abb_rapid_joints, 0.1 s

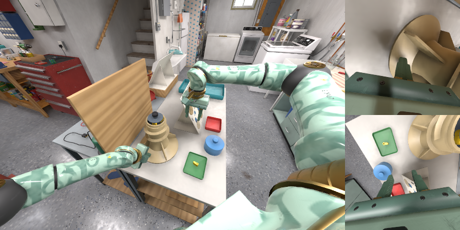R joints 106 59 -105 104 -117 101 65, 454 -317 1079, 0 0 -100, 78 62 0, 50. L joints 73 9 -112 76 59 -33 134, 492 -69 851, 33 -49 -81, 45 -67 59, 0. Torso joints 408. Base. Head -26 41. Camera 119 -38 1453, 68 -34 -65, -44 -90 0
T_ROB_R: MoveAbsJ [105.6,59.0,-105.2,104.2,-116.9,100.6,64.6], vmax, fine, tool0;
T_ROB_R: g_MoveTo 49.5;
T_ROB_L: MoveAbsJ [72.7,9.4,-111.8,75.8,59.3,-33.5,133.7], vmax, fine, tool0;
T_ROB_L: g_MoveTo 0.0;
Set_torso [407.8];
Set_base [0.0,0.0,0.0];
Set_head [-26.4,40.8];

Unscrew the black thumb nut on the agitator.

T_ROB_R: MoveAbsJ [105.2,51.4,-100.9,99.2,-116.5,104.6,85.1], vmax, fine, tool0;
T_ROB_L: MoveAbsJ [72.6,9.2,-112.0,75.4,59.8,-33.3,133.4], vmax, fine, tool0;
T_ROB_L: g_MoveTo 0.7;
Set_base [0.0,-0.1,0.0];
